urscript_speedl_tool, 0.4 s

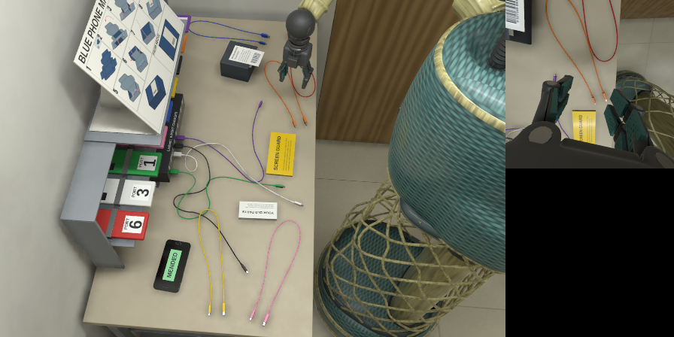R 141 1237 1123, 0 100 1, 92 0 -39, 66. Base. Camera 1396, 0 85 52, 100 0 0

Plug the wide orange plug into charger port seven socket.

speedl(in_tool([-0.025, 0.001, 0.028, -0.02, -0.01, 1.26]), a=5)
rq_move(104)
set_base([0.000, 0.000, 0.000])
